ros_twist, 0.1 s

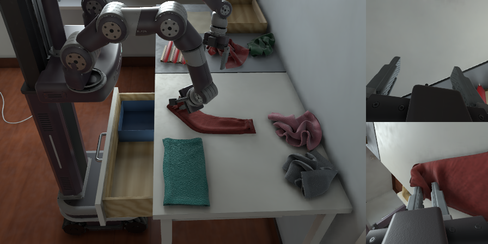R 387 -93 168, -32 62 -72, 39 -60 -69, 19. L 521 89 236, -15 -27 -95, -83 56 -3, 94. Base. Camera 320 -1126 1015, 5 74 -67, 100 -5 2

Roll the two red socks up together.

right_twist: {linear: {x: 0.012, y: -0.037, z: 0.028}, angular: {x: -0.11, y: -0.04, z: 0.00}}
right_gripper: {position: 0.019}
left_twist: {linear: {x: 0.000, y: 0.000, z: 0.000}, angular: {x: 0.00, y: 0.00, z: 0.00}}
left_gripper: {position: 0.094}
cmd_vel: {linear: {x: 0.000, y: 0.000}, angular: {z: 0.00}}
